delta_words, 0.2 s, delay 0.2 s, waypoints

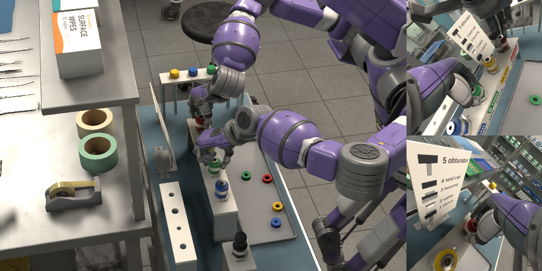R 3 1119 1283, 0 100 0, -49 0 87, 39, tips 15 19 124, 23 74 125, 6 74 125, -10 40 66. L 37 1119 1119, 0 100 0, 90 0 -43, 27, tips 15 -24 124, 24 -65 126, 6 -67 125, -10 -41 66. Base. Camera 1268, 0 68 74, 100 -1 0

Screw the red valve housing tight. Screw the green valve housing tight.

R right 0 tipaway 0 open 1t500500500i500500500m501501500r500500500 L right 0 cw 6 close 16t501482496i499507498m500509497r500500495 B500500500
